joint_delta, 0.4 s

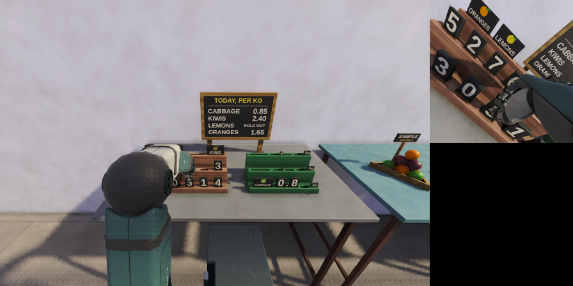R joints 91 15 111 11 -1, 67 -567 79, -1 -11 -99, 0 -99 11, 7, tips 15 34 125, 24 56 126, 6 57 125. Torso joints 491. Base. Head -90 28. Camera -60 82 630, 0 -88 -47, -100 0 0

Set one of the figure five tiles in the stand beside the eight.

R500491494515500493t501518494i498489496m499492497 B500500500
